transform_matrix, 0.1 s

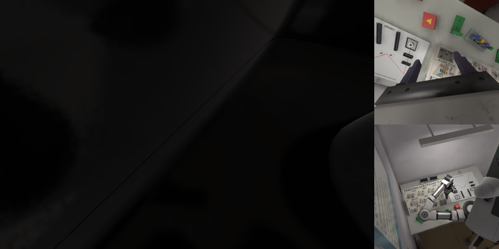R 480 -162 198, -10 2 -99, 17 99 0, 82. Base. Head -49 59. Camera 215 -51 597, 34 -39 -86, -75 -66 0
matrix: -0.981 0.166 -0.099 0.480 0.165 0.986 0.017 -0.162 0.100 0.000 -0.995 0.198; gripper: 0.082
base: 0.000 0.000 0.000
head: -0.854 1.030

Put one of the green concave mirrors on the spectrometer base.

matrix: -0.913 0.351 -0.209 0.472 0.342 0.936 0.079 -0.129 0.224 0.001 -0.975 0.167; gripper: 0.057
